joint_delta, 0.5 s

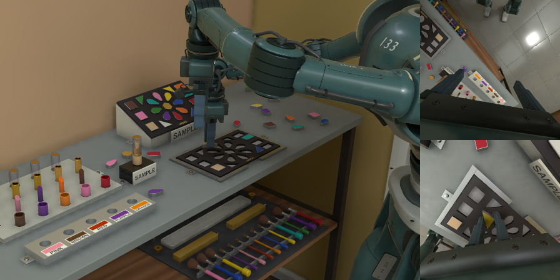R joints 40 50 -45 87 -119 90 9, 478 -349 889, 1 1 -100, 27 -96 0, 21. L joints 102 14 -92 82 -78 92 -112, 481 17 1125, 0 0 -100, 0 100 0, 110. Torso joints 478. Base. Camera 399 1348 1672, 4 -91 -42, -100 -6 3

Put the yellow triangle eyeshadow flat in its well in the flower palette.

R406638550502575421468497 B500500500
